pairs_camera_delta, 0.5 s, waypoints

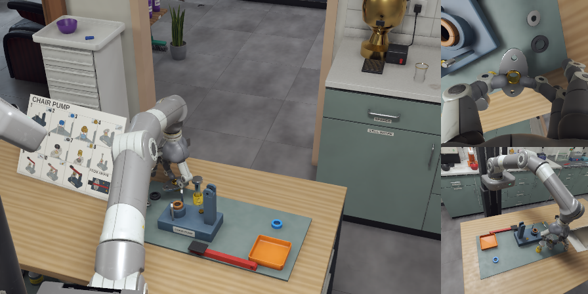R -154 116 1994, 1 84 54, -64 -41 65, 21, tips 0 -25 159, 30 95 176, 0 19 161, -30 94 176. Camera 1285, -1 -83 -55

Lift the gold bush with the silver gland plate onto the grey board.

position x=+0 y=+39 z=+31 rotation rx=+0.6 ry=+0.4 rz=+0.4 grip=-15 thumb thumb_x=+0 thumb_y=+9 thumb_z=-5 index index_x=+0 index_y=-1 index_z=+0 middle middle_x=+0 middle_y=-14 middle_z=-8 ring ring_x=+0 ring_y=+0 ring_z=+0
